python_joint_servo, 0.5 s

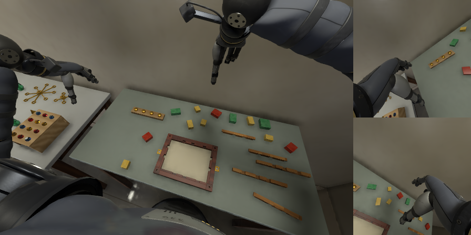R joints 101 18 -78 100 -114 98 -102, 532 8 377, 0 0 -100, 100 0 0, 96, tips 15 -12 123, 23 106 124, 6 106 125, -10 39 70, -22 39 64. L joints -4 59 41 123 68 -98 10, 400 461 289, 0 0 -100, -100 0 0, 96, tips 15 12 123, 21 -106 124, 4 -106 125, -13 -107 122, -28 -104 102. Torso joints 781. Base. Camera 121 21 634, 58 17 -80, 28 -96 0
right.servo_j([1.768, 0.306, -1.362, 1.748, -1.982, 1.703, -1.772])
right.gripper.move(0.096)
right.move_thumb(0.015, -0.012, 0.123)
right.move_index(0.023, 0.106, 0.124)
right.move_middle(0.006, 0.106, 0.125)
right.move_ring(-0.010, 0.039, 0.070)
right.move_little(-0.022, 0.039, 0.064)
left.servo_j([-0.076, 1.026, 0.713, 2.144, 1.188, -1.716, 0.182])
left.gripper.move(0.096)
left.move_thumb(0.015, 0.012, 0.123)
left.move_index(0.021, -0.106, 0.124)
left.move_middle(0.004, -0.106, 0.125)
left.move_ring(-0.013, -0.107, 0.122)
left.move_little(-0.028, -0.104, 0.102)
torso.move(0.781)
base.move(0.000, 0.000, 0.000)

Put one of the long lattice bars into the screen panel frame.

right.servo_j([1.719, 0.426, -1.381, 1.883, -2.009, 1.678, -1.751])
right.gripper.move(0.070)
right.move_thumb(0.015, 0.006, 0.124)
right.move_index(0.024, 0.087, 0.125)
right.move_middle(0.006, 0.089, 0.125)
right.move_ring(-0.010, 0.040, 0.066)
right.move_little(-0.021, 0.039, 0.061)
left.servo_j([-0.075, 1.027, 0.712, 2.147, 1.189, -1.716, 0.185])
base.move(0.000, 0.000, -0.001)
